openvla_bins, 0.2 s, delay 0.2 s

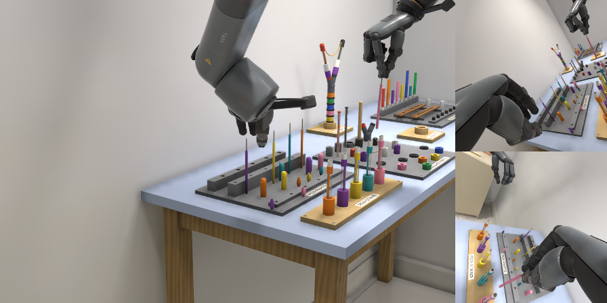R 345 -181 1407, -5 97 25, -98 1 -21, 0, tips 16 38 124, 24 49 124, 6 44 72, -13 40 64. L 59 -33 1129, 11 68 72, 9 72 -69, 14, tips 17 -32 124, 25 -62 124, 6 -62 125, -14 -63 121. Camera 491, -1 -96 -28

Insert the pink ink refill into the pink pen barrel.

128 128 128 128 128 128 0 128 128 128 128 128 128 128 128 128 128 128 128 128 128 128 128 128 128 37 128 128 128 128 128 128 128 128 128 128 128 128
